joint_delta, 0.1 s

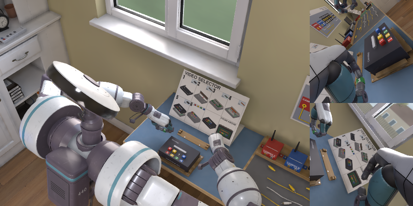R joints 42 72 -54 127 17 -32 33, 598 -249 195, 47 -2 -88, 67 65 35, 10, tips 24 37 133, 26 80 136, 9 54 93. L joints 68 51 -83 104 77 -25 -37, 628 91 64, 27 -14 -95, -21 96 -20, 3, tips 24 -41 133, 28 -72 135, 9 -56 78. Torso joints 534. Base. Camera -398 -633 1549, 56 43 -71, 60 -80 -1

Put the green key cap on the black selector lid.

R498499499499499500500501t500500500i500500500m500500500 L413494582546260487734498t501491497i501509496m500500500 T501 B500500500
